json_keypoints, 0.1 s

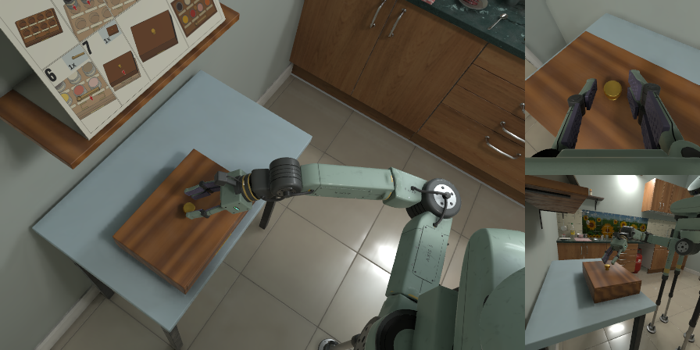R 717 -189 880, 75 28 -60, 34 -94 -1, 45. Base. Camera 535 190 1775, 5 -50 -86, -94 -32 13
{"arm": {"points": [627.1, -222.3, 952.2, 705.8, -158.4, 880.1, 728.2, -219.5, 879.8]}, "base": [0.0, 0.0, 0.000]}

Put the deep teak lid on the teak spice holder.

{"arm": {"points": [601.0, -232.1, 983.9, 677.3, -161.7, 911.9, 704.4, -235.7, 911.5]}, "base": [0.2, -0.1, 0.000]}
